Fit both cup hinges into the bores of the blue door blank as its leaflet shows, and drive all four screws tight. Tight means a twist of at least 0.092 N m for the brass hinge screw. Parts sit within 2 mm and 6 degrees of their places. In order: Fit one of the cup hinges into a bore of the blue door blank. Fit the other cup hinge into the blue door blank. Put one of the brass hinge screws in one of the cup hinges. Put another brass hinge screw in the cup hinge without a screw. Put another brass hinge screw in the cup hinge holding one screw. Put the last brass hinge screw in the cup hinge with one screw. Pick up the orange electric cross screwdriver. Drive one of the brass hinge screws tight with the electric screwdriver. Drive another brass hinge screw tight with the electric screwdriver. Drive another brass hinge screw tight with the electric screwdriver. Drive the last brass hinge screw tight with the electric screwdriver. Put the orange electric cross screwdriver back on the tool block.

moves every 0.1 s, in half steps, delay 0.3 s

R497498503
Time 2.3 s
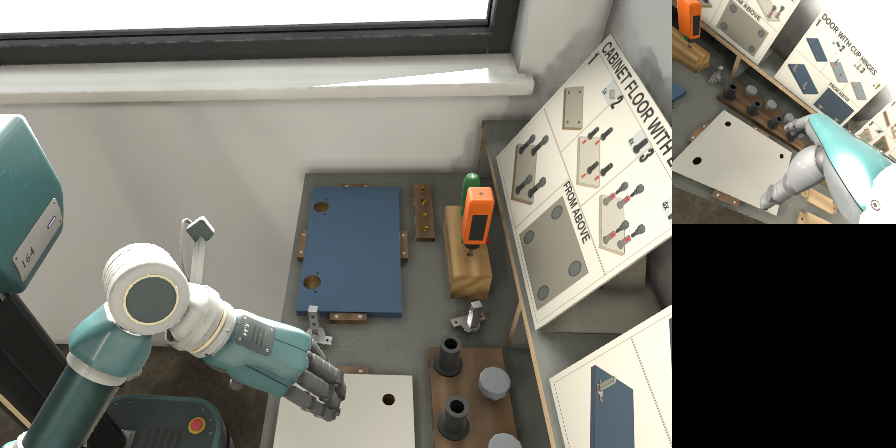C545 R476643328500600500600500491096t515488623i521606624m504606625r487607622l472604602e403638280

hold
R498500506502500501500
R496502510506500502500
R494504516510502504500e494496495
R493504520515504505500e492492493
R489504525519504509500e492492493
R487506531523504510500e491492492
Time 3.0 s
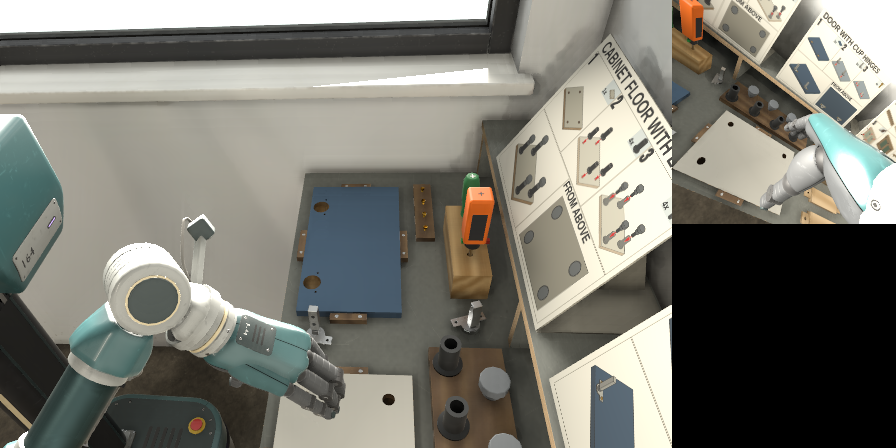C545 R476643329499600503600501491096t515488623i521606624m504606625r487607622l472604602e403638280

R484506537526506512500e491492492
R481504540531510516500e491490492
R480502544535512520500e489488491
R476500546541514523500e487490491
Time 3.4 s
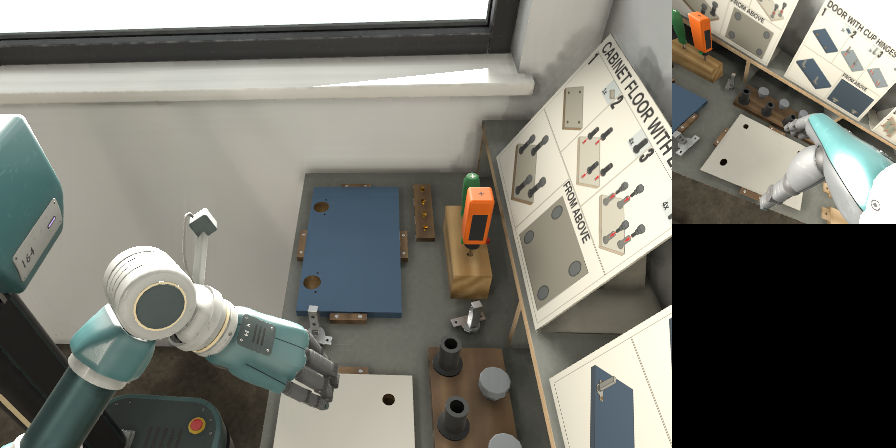C545 R474645335493598517599509489096t515488623i521606624m504606625r487607622l472604602e402636279

R475496547543516527500e488488490
R472492547546520532500e485488490
R472484547548524536500e484486488
R472476547551528542500e485480490
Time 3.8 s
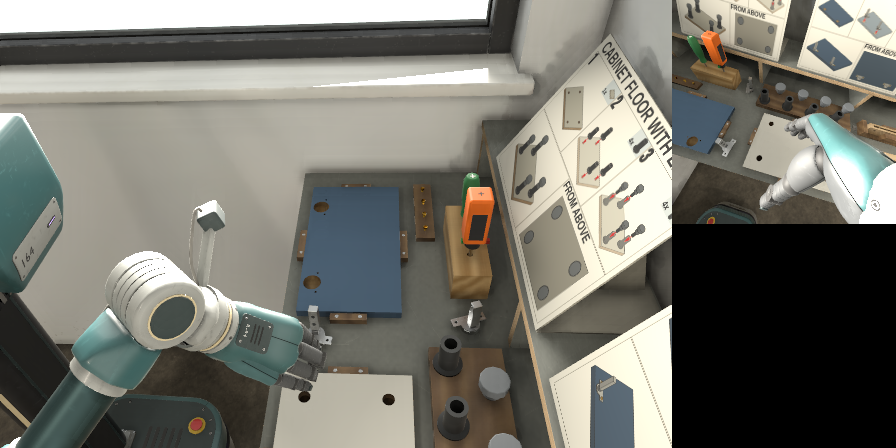C545 R469645345482588544595527485096t515488623i521606624m504606625r487607622l472604602e401634277

R475470544553532549500e484484488
R477462541555534553500e481486489
R483456535555538559500e481482489
R489448528557540565500e481480489
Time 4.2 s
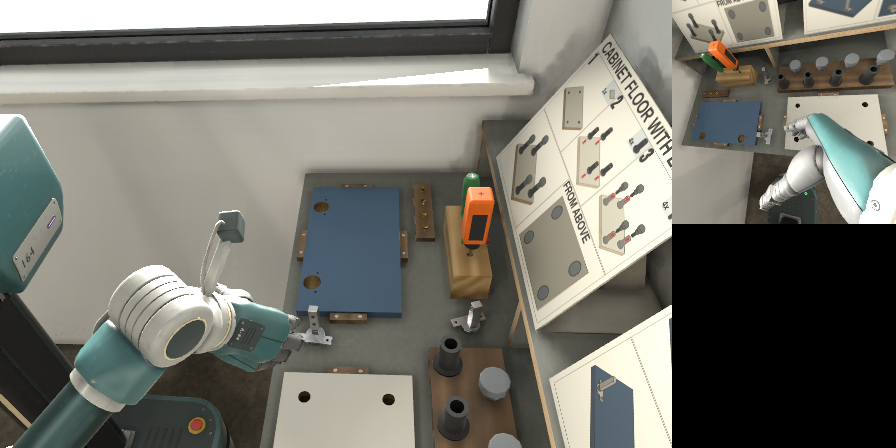C545 R463640356473559576580558484096t515488623i521606624m504606625r487607622l472604602e398630275

R500442518559542572500e476486487
R508438509559542578500e479484490
R517438499558542582500e474486488
R528438490560544587500e475488489
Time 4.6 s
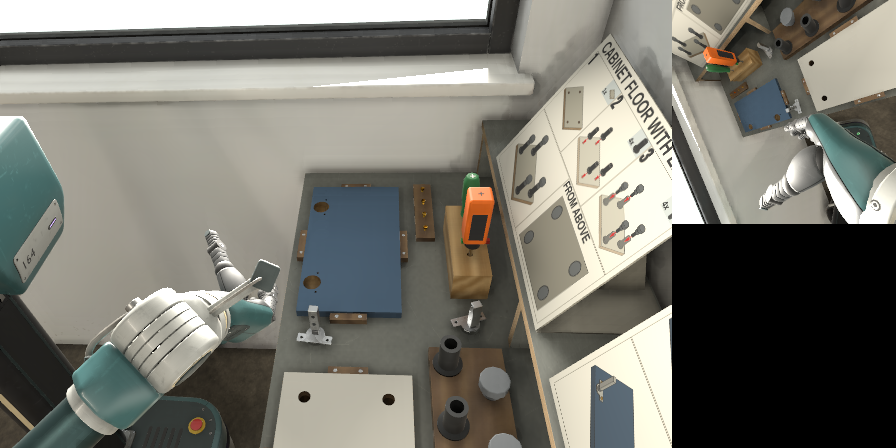C545 R461630363480517596548587495096t515488623i521606624m504606625r487607622l472604602e394627273

R537438485564542590500e475488489
R548440481569542592500e481490491
R561446482572544594500e487492494
R570462484573544596500e497492497
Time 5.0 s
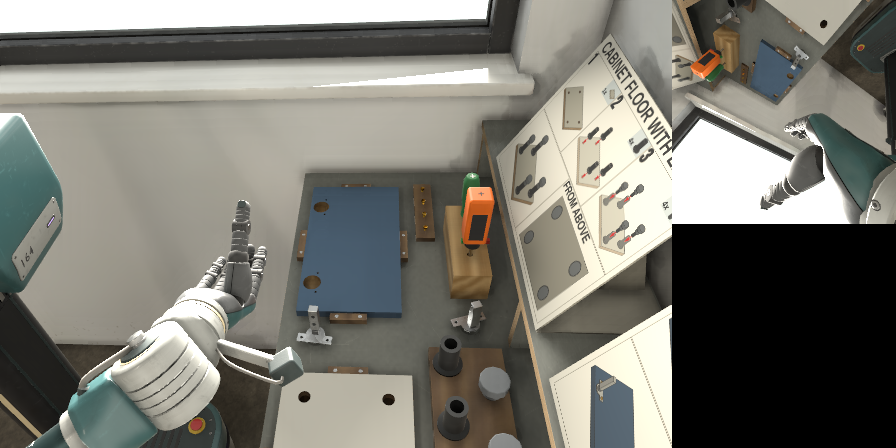C545 R467614363522467592488593536096t515488623i521606624m504606625r487607622l472604602e390623271

R571482485570542593500e501492498
R567504484564542588500e503496500
R558522485560540584500
R550540485555540583500
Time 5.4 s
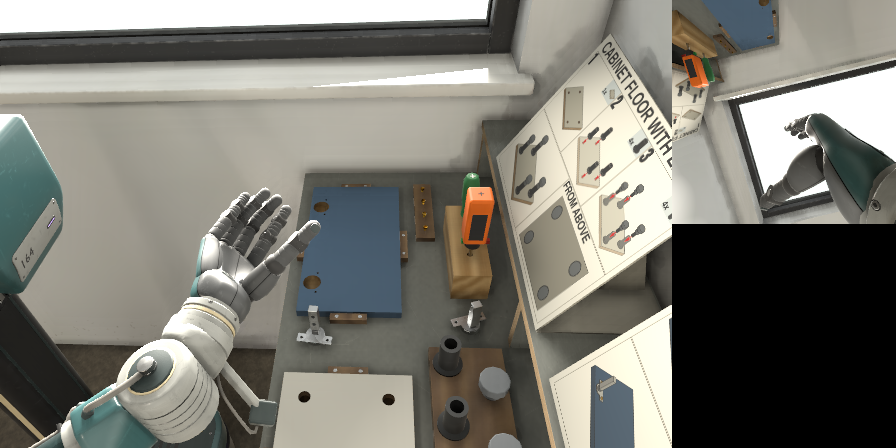C545 R483604357574461555460539583096t515488623i521606624m504606625r487607622l472604602e387621270

R540556484550538580500
R527568484544538578500
R513576485539540577500e507488504
R503578484536540574500e507490504
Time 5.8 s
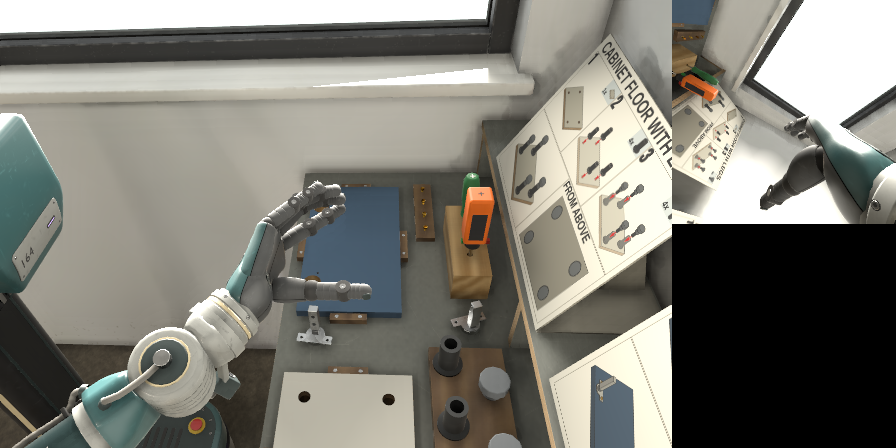C545 R497611351598501519482478596096t515488623i521606624m504606625r487607622l472604602e389620270

R492574482533540571500
R487560475531542564500
R482546471528544559500
R479532469528546553500e503478503
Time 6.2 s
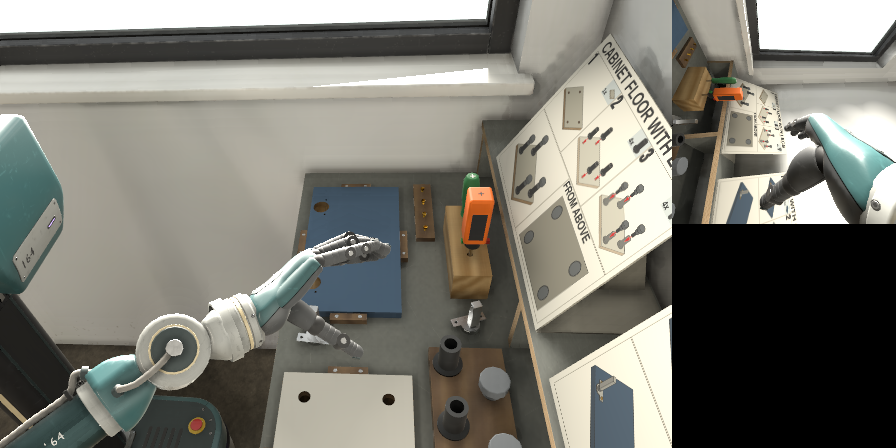C545 R500627346589546501523454586096t515488623i521606624m504606625r487607622l472604602e391617271

R475520468526546546500
R472512471524544542500
R470508474521542540500
R469504475517540536500e505482504
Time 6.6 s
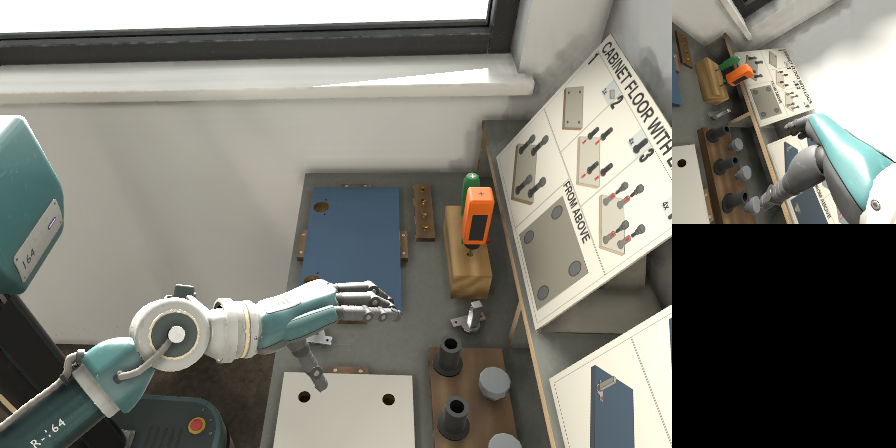C545 R495640339555583492572458556096t515488623i521606624m504606625r487607622l472604602e392614272

R467502480515538532500e500476503
R466502484512534529500
R468502485510530525500
R471498488509526521500
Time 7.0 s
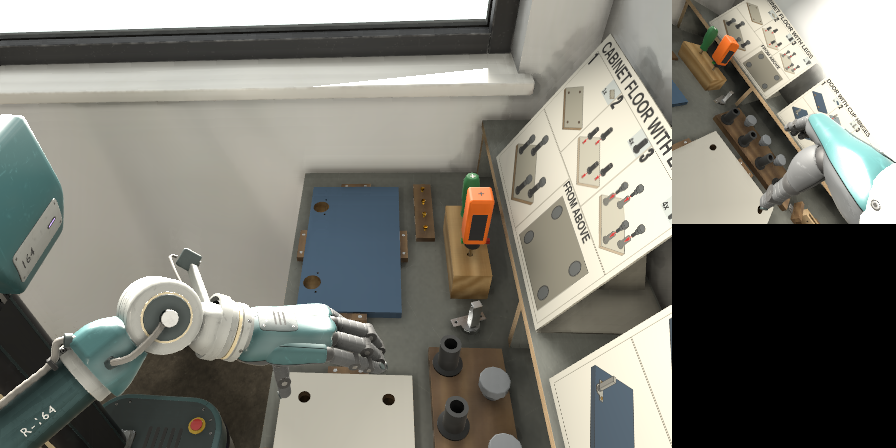C545 R488643332527596493594475525096t515488623i521606624m504606625r487607622l472604602e392611272

R472498489507524519500
R474498493504520517500
R480498496502516513500
R486498498502510507500
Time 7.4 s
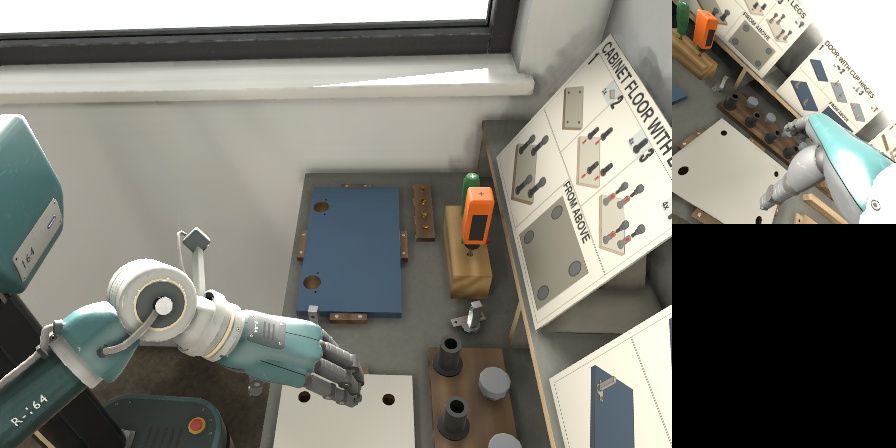C545 R481643329509600497600491503096t515488623i521606624m504606625r487607622l472604602e392608273

R490498499502506504500
R494498500500504503500
hold
hold
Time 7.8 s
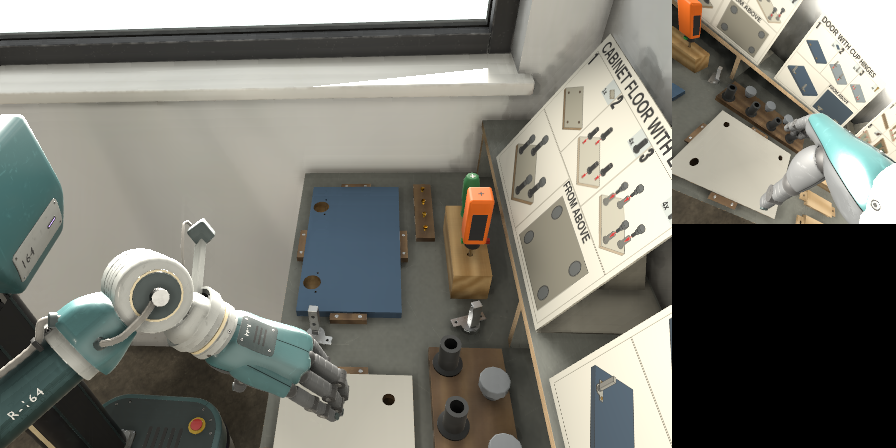C545 R477643328501600499600499492096t515488623i521606624m504606625r487607622l472604602e393607273

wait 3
R496498505
hold
R496498505
hold
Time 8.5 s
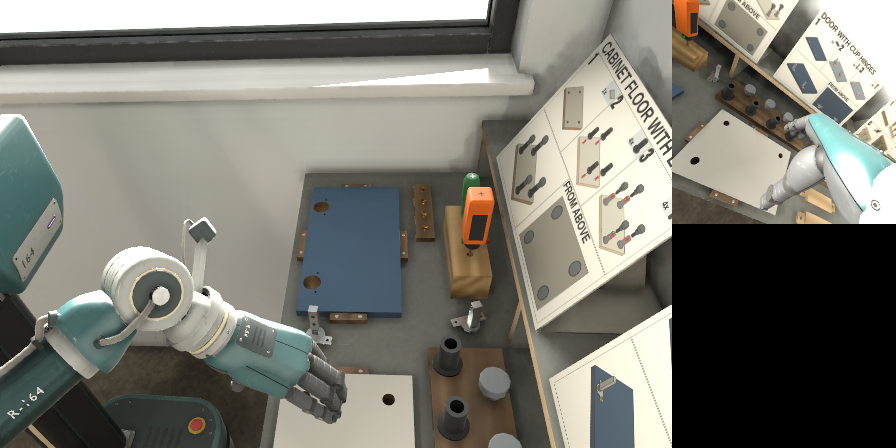C545 R476643328500600499600500491096t515488623i521606624m504606625r487607622l472604602e393607273

R497498503
hold
Rm500499500
Ri498500500m500485500r500492501l500498501
Ri496500500m500453485r500462496l502480507
Ri495500500m501446465r502438471l505449498
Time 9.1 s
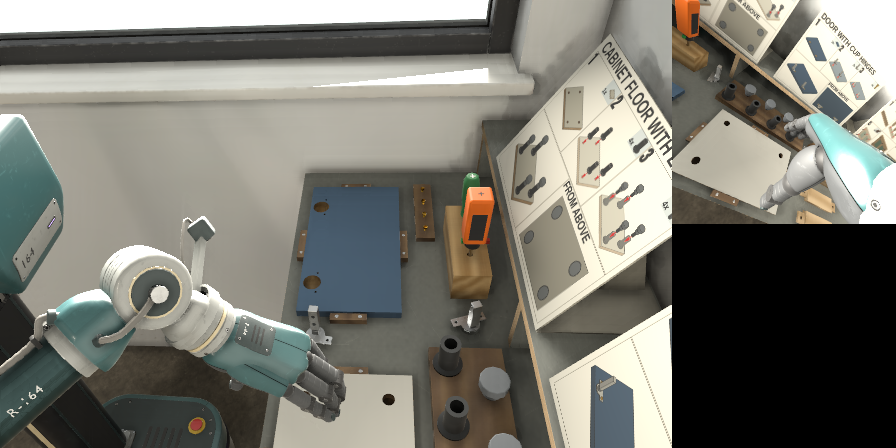C545 R476643328500600499600500491096t515488623i521606624m504606625r487607622l472604602e393607273

Rm502461454r502448450l507439471
Ri498500500m502484466r503476452l505461452
Rm501495484l502488465
Rl500501484
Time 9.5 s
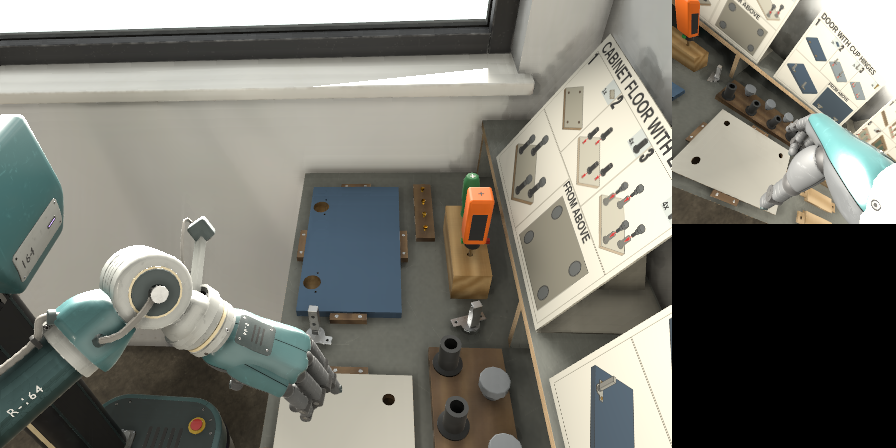C545 R476643328500600499600500491076t515488623i517605624m505552599r488551604l475563606e393607273

hold
R498504511t500505501i500495501l500501497
R499514526t500511502i500489502e510492506
R499528547t500512501i500488501e525494514
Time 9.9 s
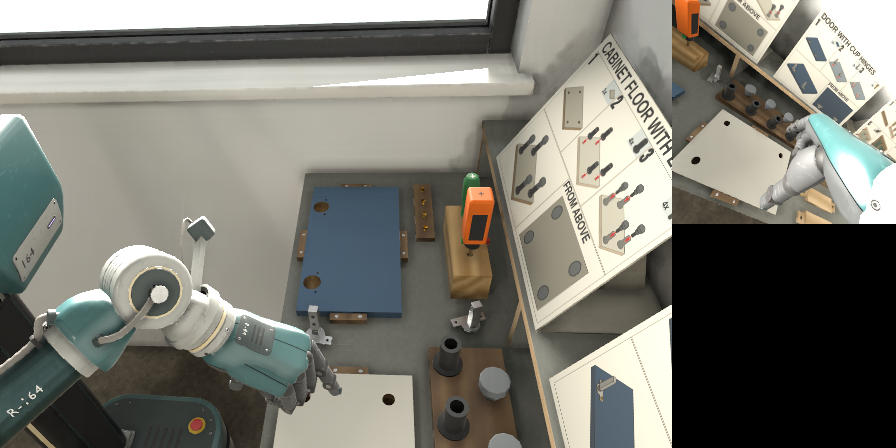C545 R476643328500600499600500491072t515488623i515606624m506543575r490540567l478539562e393607273

R499538565497502500500t500511499i500487494
R500550579496504502500t500510493i500489489
R500556588497504500500t500511486i501489483
R499560592497504500500t501511484i501489488
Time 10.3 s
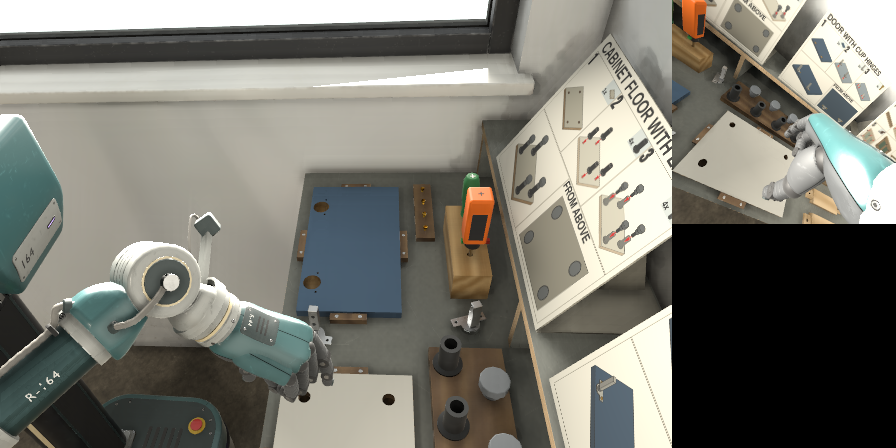C545 R476647335500600499600500491053t515500625i515593625m506543575r490540566l478539560e396605275

R498560594496502499500t501510489i501489494e572508555
R498558594496502499500t501511495i500497499e574508567
R498558594497504500500i500495500e570512569
R500560595497504500500t500503498i501494498m500500499r500501499l501500499
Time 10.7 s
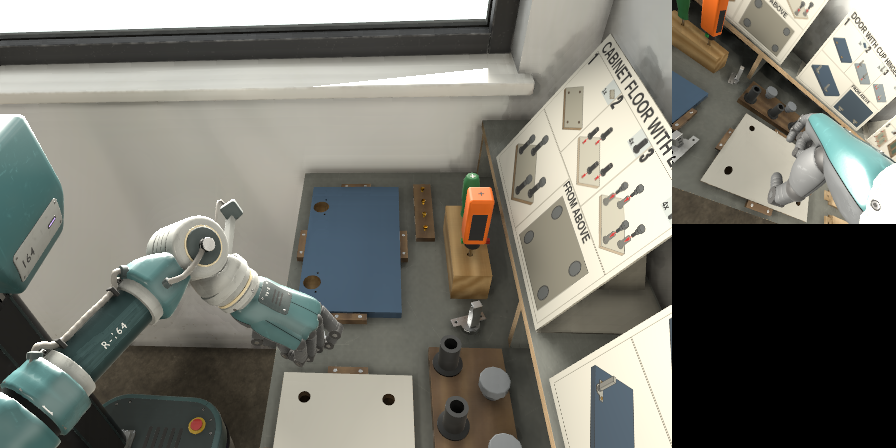C545 R477659353499600497599500488030t516515610i516576608m506543575r490540566l478539560e410607283

R501558594497504500500t499497500i500498500r500501500l501500500
R499556589497502500500t500500499i500500501
R499552584497502500500t501502500i500501501
R498548570497502500500t501507498i501493497m500500499r500500499l500500499e536526568
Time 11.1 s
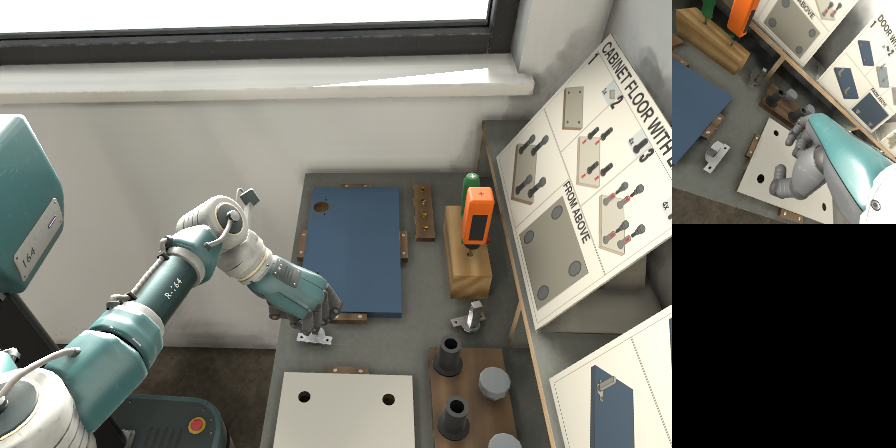C545 R477672372499600494599500486018t517523606i517568607m506543574r490540566l479539559e426609299

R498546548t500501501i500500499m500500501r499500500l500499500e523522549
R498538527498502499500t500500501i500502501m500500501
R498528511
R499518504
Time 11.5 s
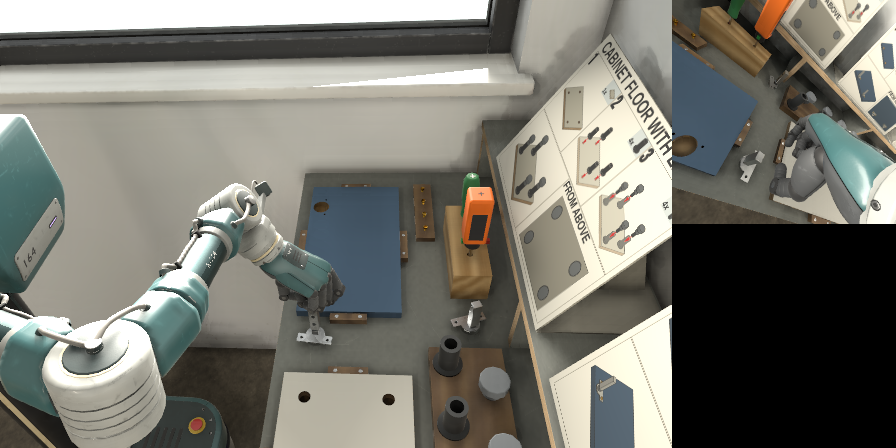C545 R478683388498600492599500484014t517526605i518566606m506543573r490540566l479539559e436616315

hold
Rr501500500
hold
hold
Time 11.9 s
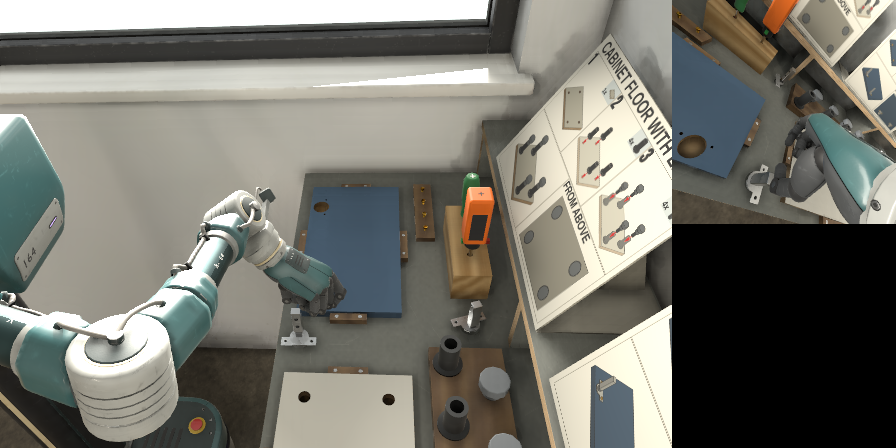C545 R478689390498600491599500483017t517525607i517570608m506543575r490540566l479539560e438619320

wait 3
R486498501500494500500
R474498499500488500500
R469496499500486500500
R469496499500486500500
R476498500500490500500
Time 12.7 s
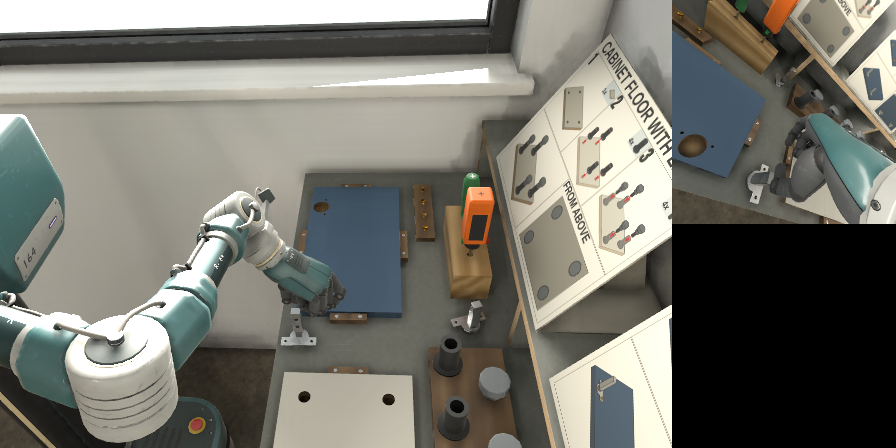C545 R477688390499600491599500485017t517525607i517570608m506543575r491540566l479539560e438619319

R483500501500494500500
R490500502
hold
hold
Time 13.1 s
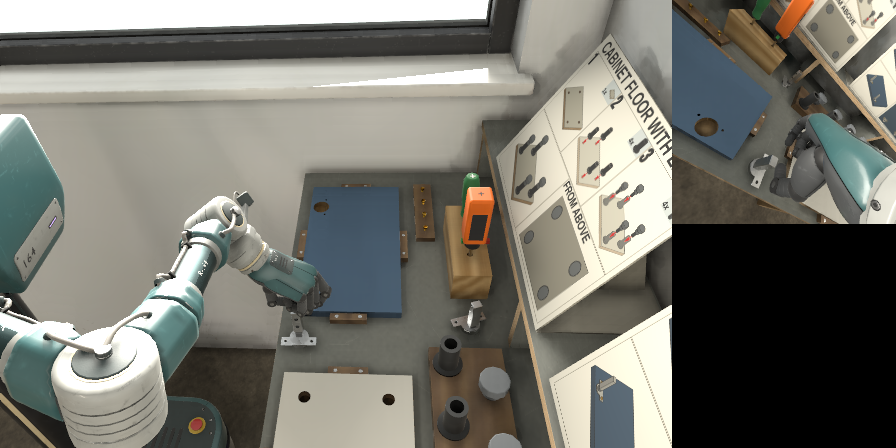C545 R471688390500600492600500494017t517525607i517570608m506543575r491540566l479539560e436619315

R499498502
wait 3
R497510503
R497522503
R499530502497498500500e503510505
R499530502
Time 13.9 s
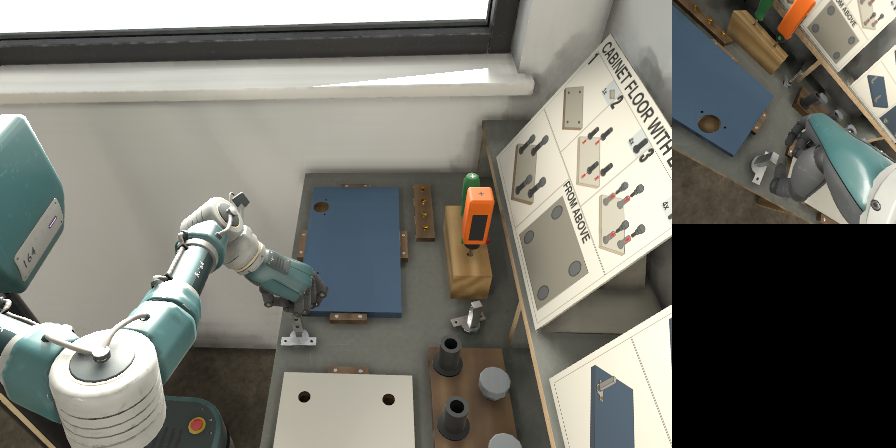C545 R470688390500600492600500495017t517525607i517570608m506543575r491540566l479539560e436619315

R499524502
R499518502
hold
hold
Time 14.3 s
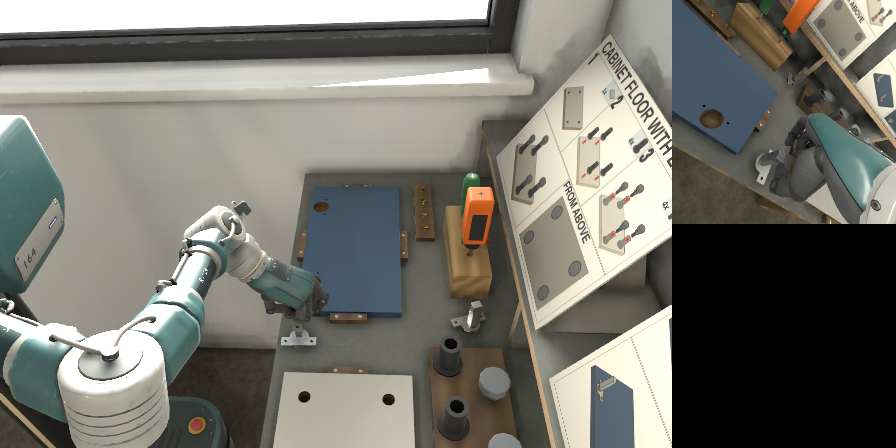C545 R470693390499600491600500496017t517525607i517570608m506543575r491540566l479539560e437621316

hold
Rt500505500i500495500
hold
Ri500495500
Ri501495500
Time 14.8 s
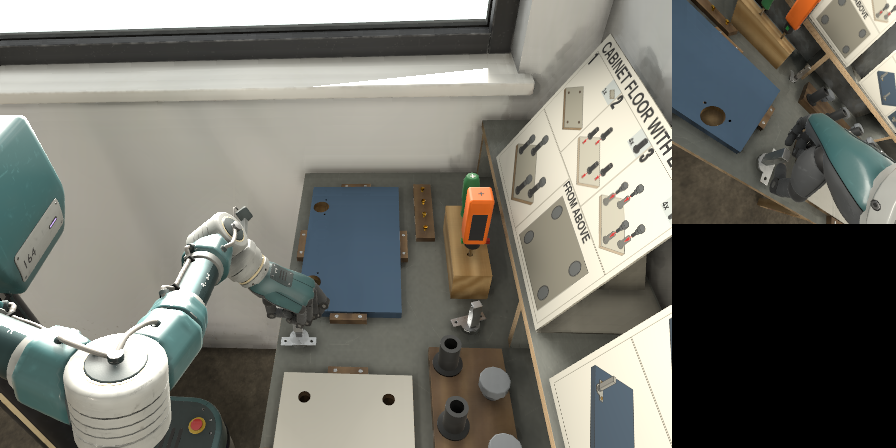C545 R470696389499600491600500496017t517525607i517570608m506543575r491540566l479539560e437623316

Rt500501500i501495500
Rt500502500i500495500
Rt500503500i500495500
Rt500499499i500499499
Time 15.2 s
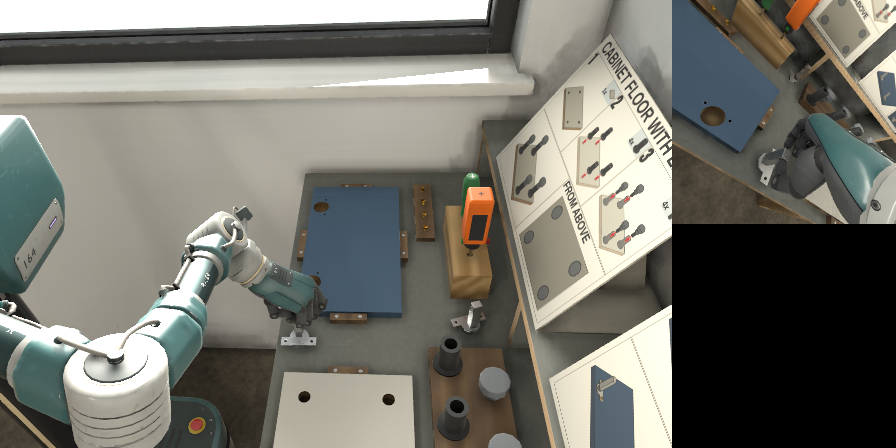C545 R470696390499600491600500496009t517529607i518564608m506543574r491540566l479539560e437623316

Rt501502498i501497498m500500499r499500499l500501499
Rt501505497i501494496m500500497r500500497l500500498
Rt501508497i501493496r500500497l501500497
Rm500500497r500500497l501500497
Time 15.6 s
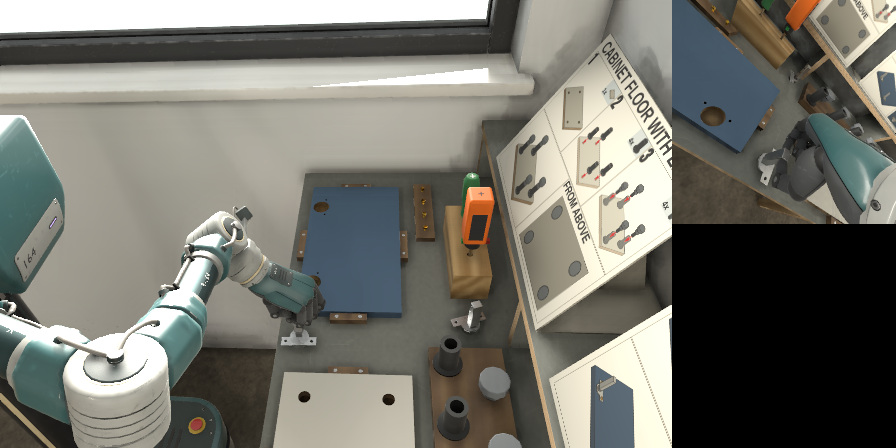C545 R470696390499600491600500496006t517530607i518560609m506543574r491540566l479539560e437623316

Rt500507497i502491496m500500497r500500497
Rm500500497r500500497l500500498
Rm500500497r500500497l500500498
hold
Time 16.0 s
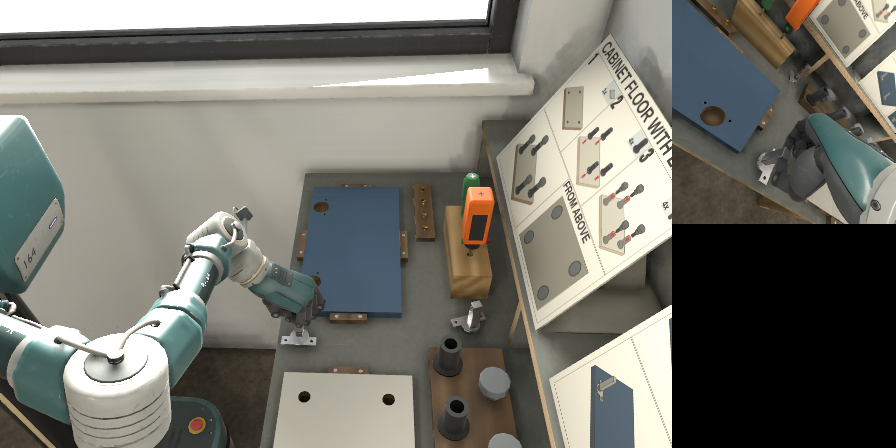C545 R470696390499600491600500496005t518532606i518560608m506543571r490540563l479539557e437623316

Rm500500497r500501497l500501498
R497492503
R497476503m500500497l500501498
R499456502m500501498r499501498
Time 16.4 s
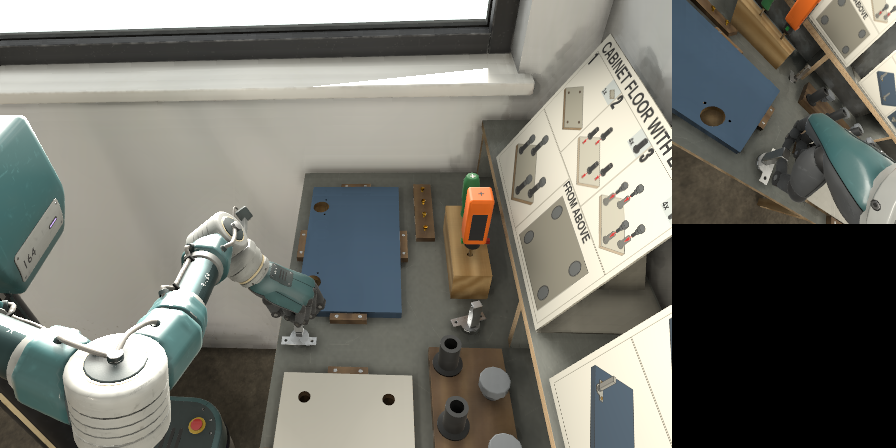C545 R470696389500600490600500496004t518532607i519560608m506543567r490540559l479539554e437623316

R499440502e497464495
R499432502m500501499r499501499l500501499e495458490
R497434503e495462493
R499444502e495470496
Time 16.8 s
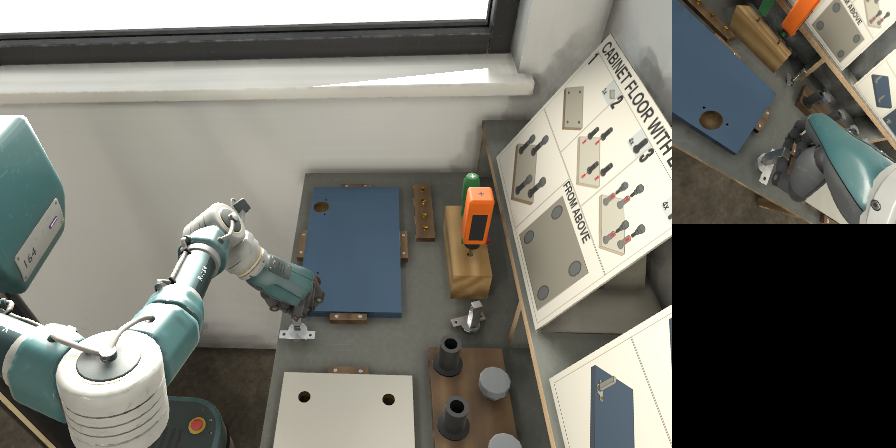C545 R470690390500600491600500496005t518532607i519560609m506544564r490541557l478540552e437621316

R499456502e495476493
R499474502e497486497
hold
hold
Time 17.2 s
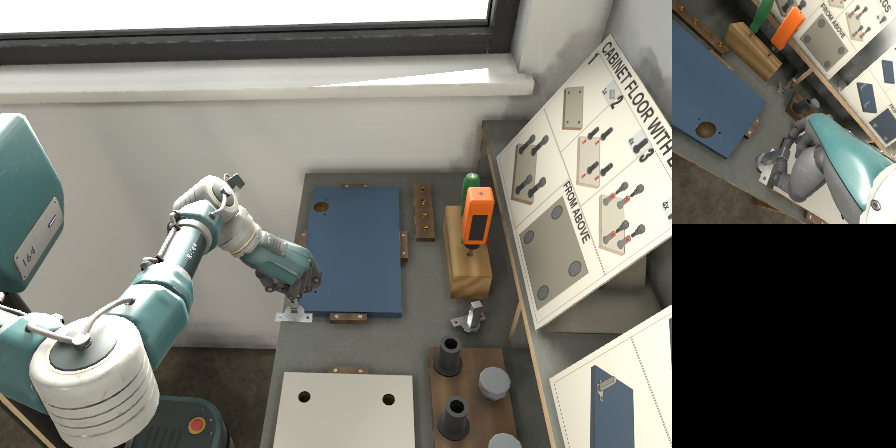C545 R470677390500600491600500496005t518532607i519560609m506545563r490542556l478541551e436612315

hold
R497498503
B500501500
B502507500
B505519500
B509534500
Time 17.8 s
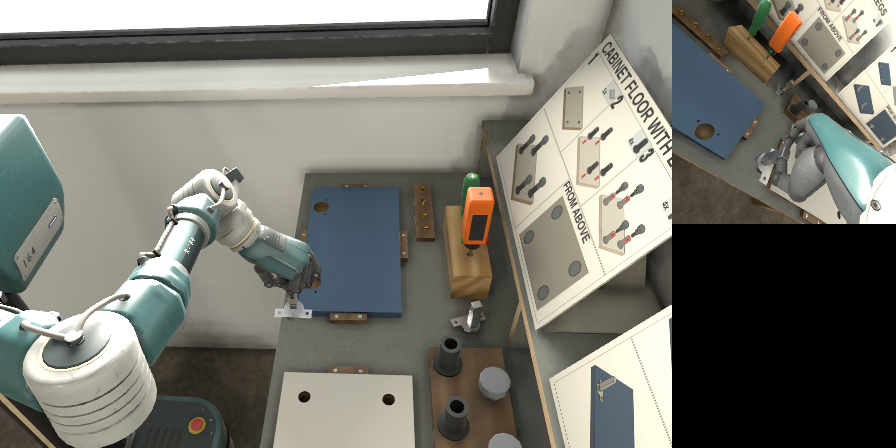C545 R470675390499600491600500496005t518532607i519560609m506545563r490542556l478541551e435611314

B512546500
B515555500
B516559499
B516560499
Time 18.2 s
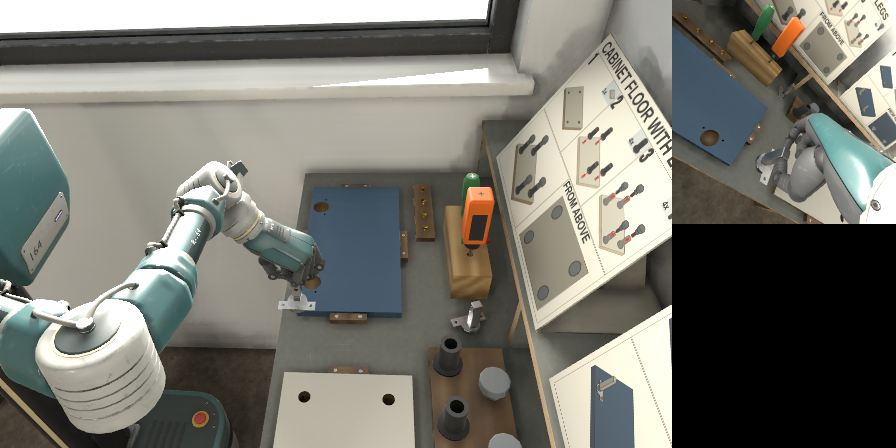C545 R473674396500600491600500496005t518532607i519560609m506545563r490542556l478541551e438611322

B515557499
B514551500
B511542500
B508530500
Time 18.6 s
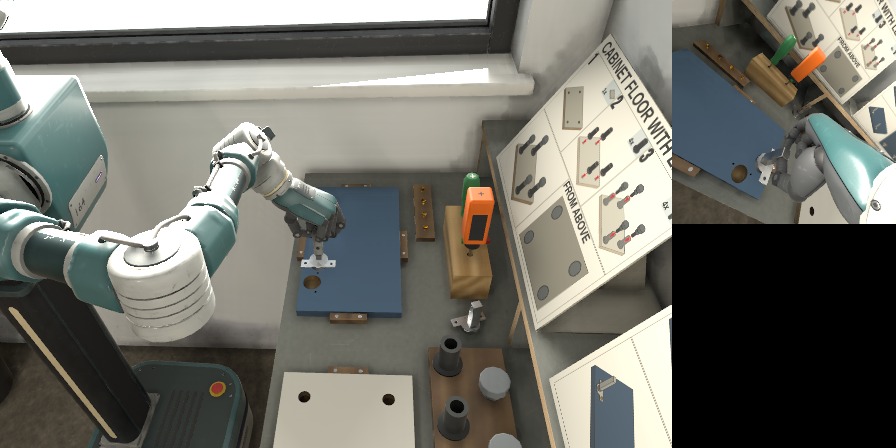C545 R481675420499600490600500496005t518532607i519560609m506545563r490542556l478541551e446611345

B504516499
hold
hold
hold
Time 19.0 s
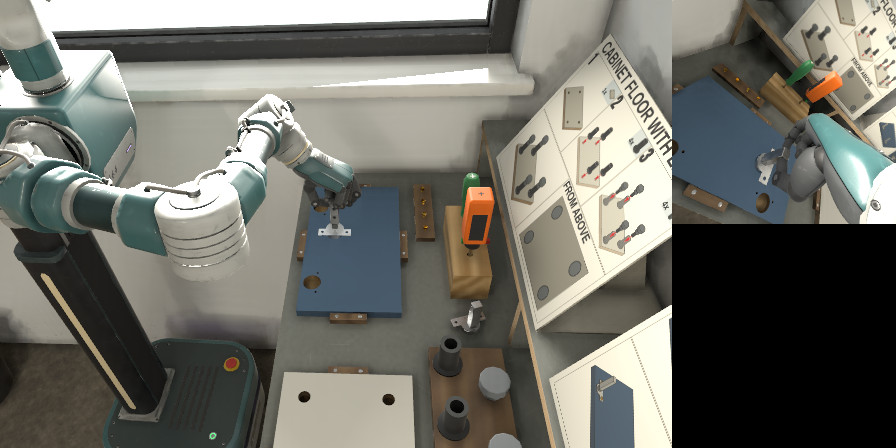C545 R488675439499600490600500495005t518532607i519560609m506545563r490542556l478541551e453610363

hold
R499500507500500500500
hold
hold
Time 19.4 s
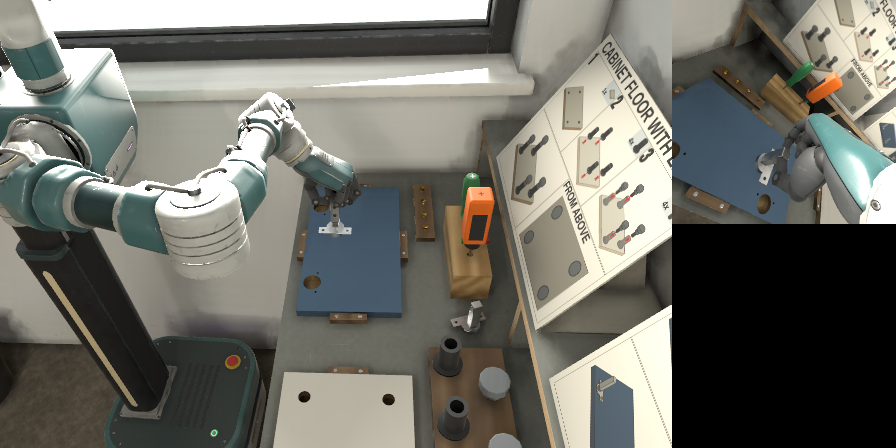C545 R488674438500600491600500495005t518532607i519560609m506545563r490542556l478541551e453610363

hold
R495502515499484502500
R491506529500470503500
R490508536500462503500
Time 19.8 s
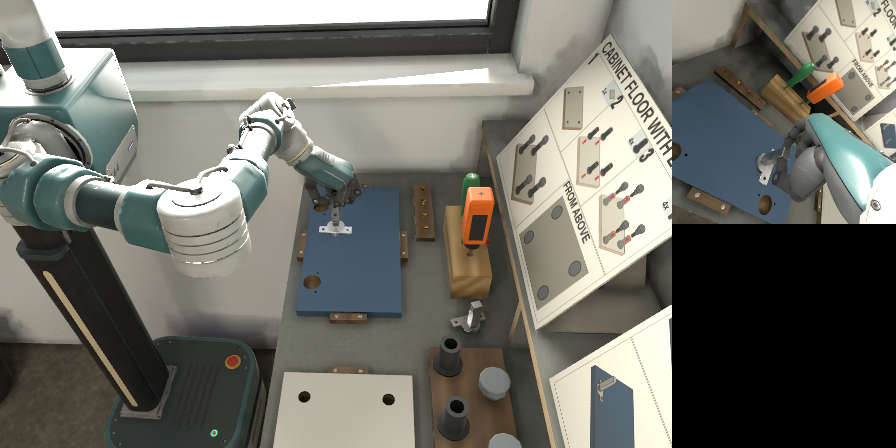C545 R488675439499600491600500495005t518532607i519560609m506545563r490542556l478541551e453611364

R490508536499462504500
R490508536499462504500
R490508536502462504500e500498500
R488508535502462504500e500500500
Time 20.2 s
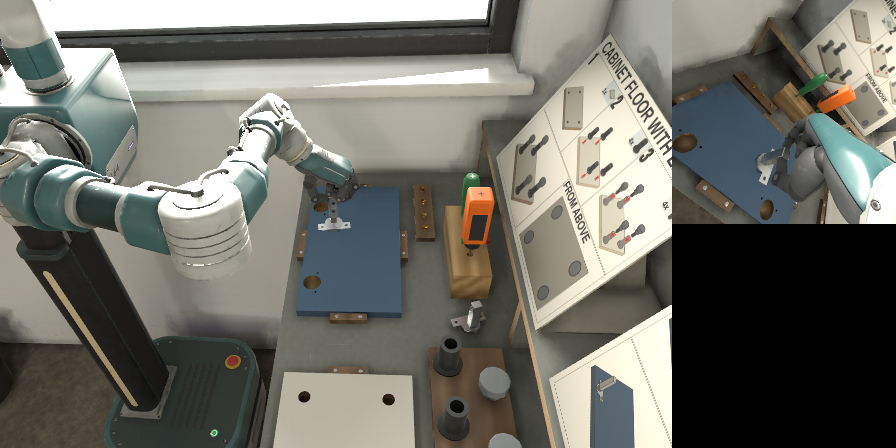C545 R487676444499600490599502513005t518532607i519560609m506545563r490542556l478541551e453612364

R490506533499462504500
R488506535497460503500
R490506536497462503500
R488508538499462504500
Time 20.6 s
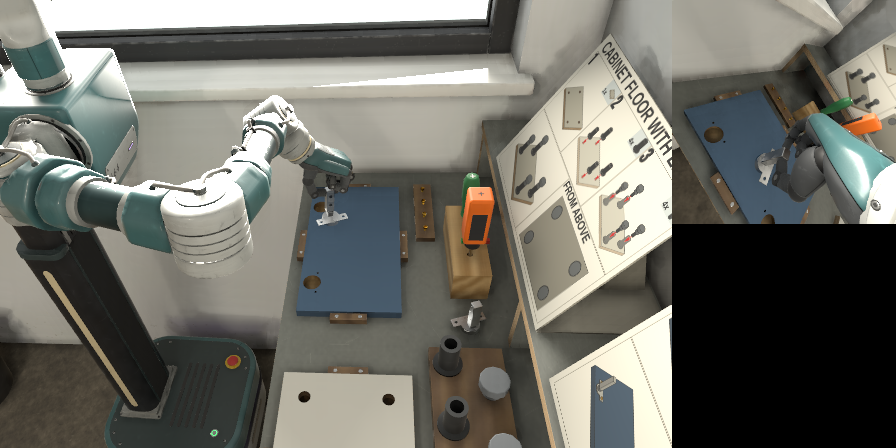C545 R485678451499599490592505540005t518532607i519560609m506545563r490542556l478541551e453612365

R488508538499462504500
R488508535497462503500e507498517
R487508536497462503500
R487508536497462503500
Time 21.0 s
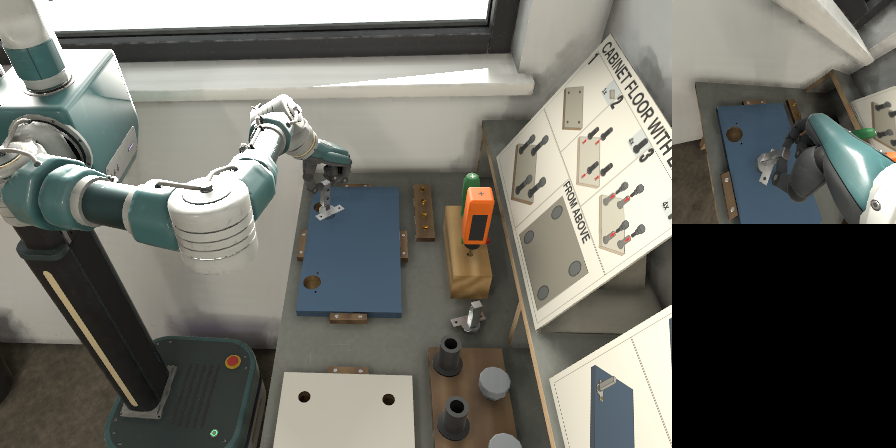C545 R483679458499599488576509564005t518532607i519560609m506545563r490542556l478541551e455613367

R487510536497462503500
R485508535497462500500
R485508535497460500500
R487508536496460502500
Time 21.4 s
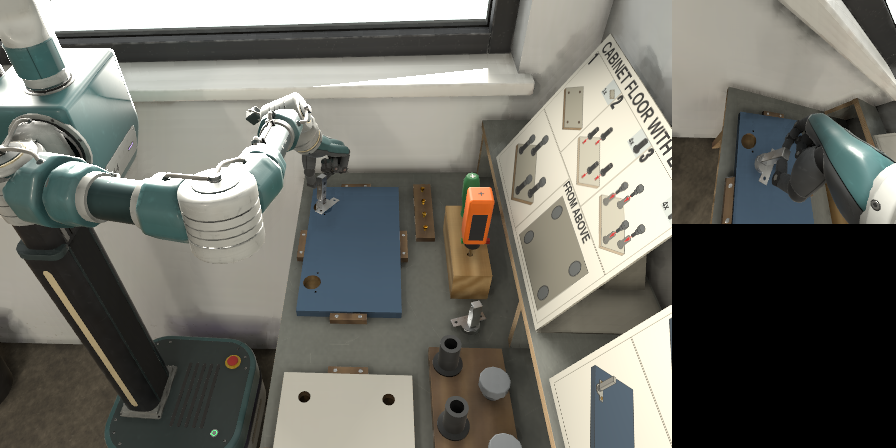C545 R481681465501599485555512583005t518532607i519560609m506545563r490542556l478541551e457613372

R487508536496462502500
R487512531496462502500
R487516524497464500500i501490494r500501500e506516527
R491520513499476502500e507514517
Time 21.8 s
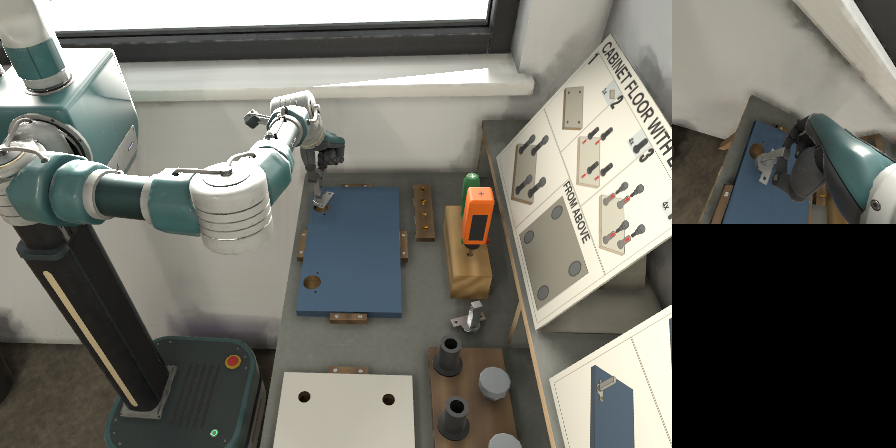C545 R479683472504599483529515595005t518532607i519560609m506545563r490542556l478541551e459616378

R496520505500488500500
R497512500500496500500
R499504502
hold
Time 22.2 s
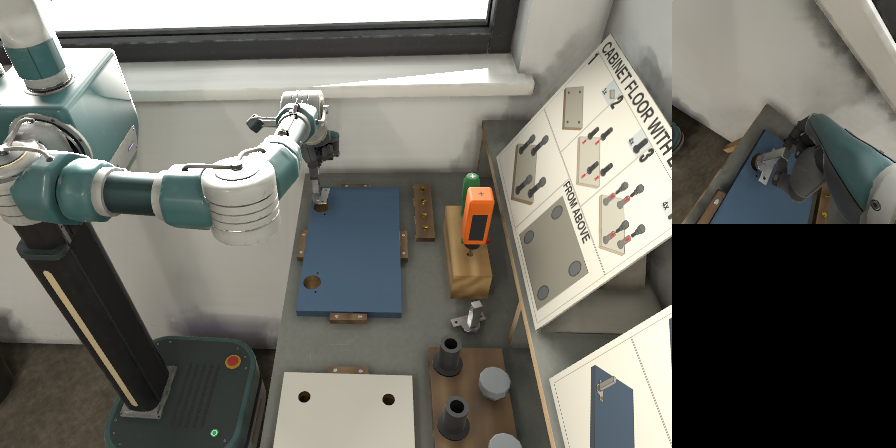C545 R477687477507598483506517598005t518532607i518560608m506545563r490543556l478541551e460618383

hold
hold
hold
hold
hold
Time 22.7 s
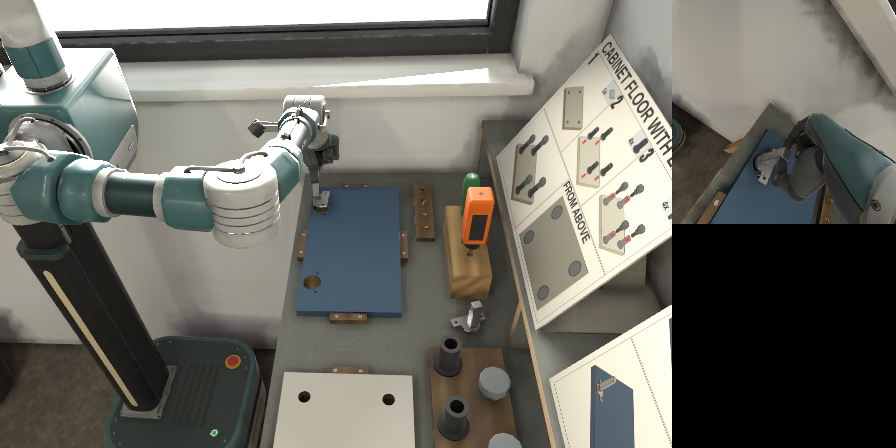C545 R477688477508598483504517598005t518532607i518560608m506545563r490543556l478541551e460620384

hold
R498498499
hold
Rt499506497
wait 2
R497508500498492499500
R496514499500484497500
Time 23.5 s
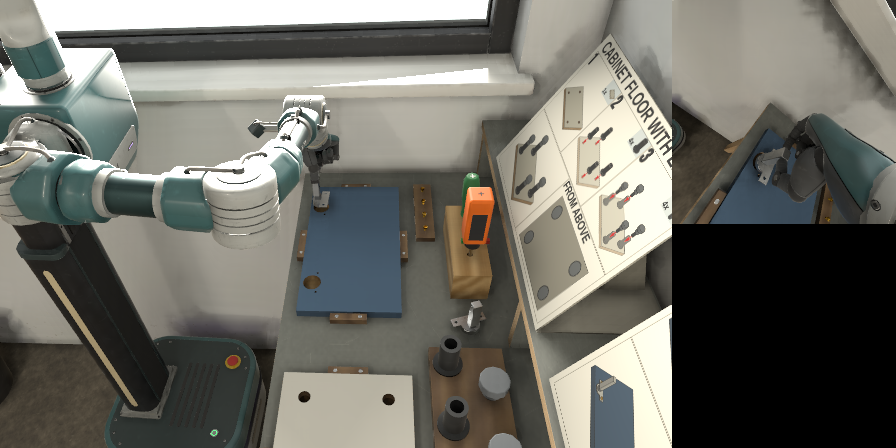C545 R477688477508598483504517598005t518532607i518560608m506545563r490543556l478541551e460620383

R497514500
R499508502500496500500
R497504503
R497502503
